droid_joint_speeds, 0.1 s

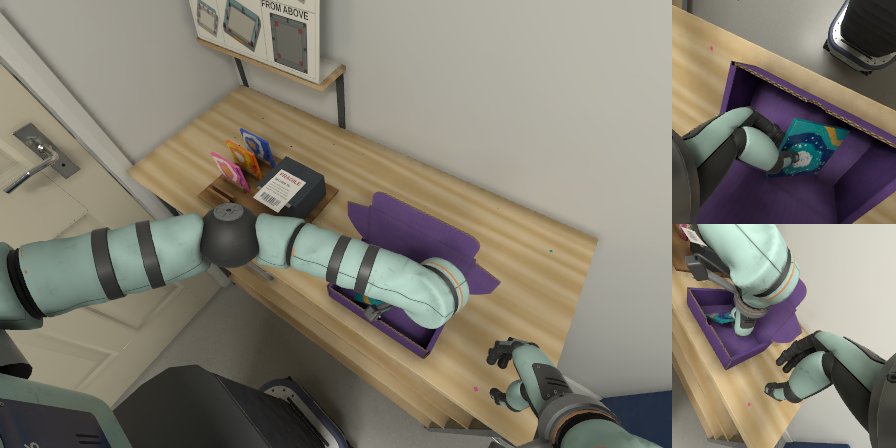R joints 32 58 -11 121 98 -97 50, 447 -230 178, -7 12 -99, 88 48 0, 26, tips 13 20 105, 18 59 105, 3 58 105. L joints 78 2 -67 59 88 -114 10, 498 -38 55, 24 74 -63, -9 66 75, 1, tips 13 -30 104, 18 -44 106, 4 -44 105. Torso joints 291. Base. Camera 281 -133 646, 36 40 -84, 68 -73 -6

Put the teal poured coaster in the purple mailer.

[0.01, 0.00, -0.01, 0.00, 0.00, 0.00, 0.00, 0.67, 0.000, 0.000, 0.000, 0.000, 0.000, 0.000, 0.000, 0.000, 0.000, -0.02, -0.07, -0.02, -0.12, -0.08, 0.10, -0.07, 1.00, 0.000, 0.000, 0.000, 0.000, 0.000, 0.000, 0.000, 0.000, 0.000, 0.000, 0.000, 0.000, 0.00]
